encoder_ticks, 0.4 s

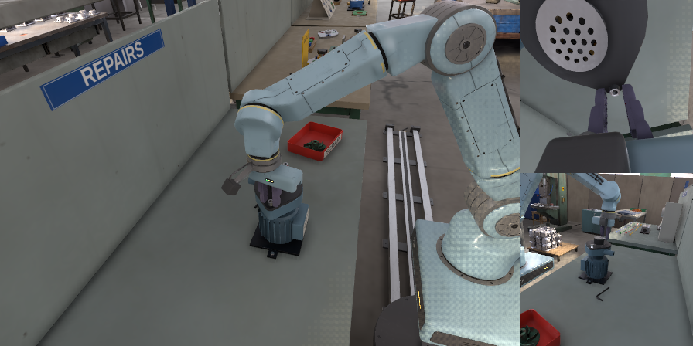R joints -8 25 10 93 -24 73 103, 551 136 185, -1 1 -100, -97 25 1, 20. Torso joints 412. Camera 388 629 648, 26 -75 -61, -96 -29 -6
1953,2334,2157,3107,1773,2882,3221,20,412

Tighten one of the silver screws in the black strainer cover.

2038,2347,2296,3105,1697,2893,2713,20,412
